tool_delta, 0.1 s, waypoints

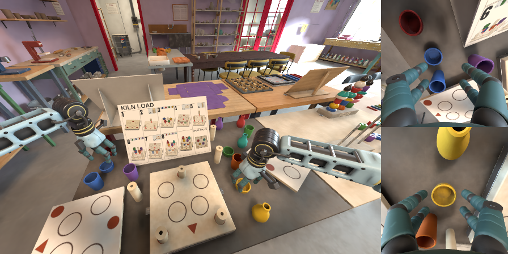R 219 490 257, 0 100 0, -91 0 -41, 61, tips 19 -39 131, 19 39 131, -19 39 131, -19 -39 131. L -366 427 334, 1 100 -1, 99 -1 -17, 62, tips 19 39 131, 19 -39 131, -19 -39 131, -19 39 131. Base. Camera 550, 0 63 77, 100 0 0

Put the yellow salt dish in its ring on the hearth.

R500500500500501499499t500500500i500500500m500500500r500500500 L509464557501501496500t500500500i500500500m500500500r500500500 B500501500
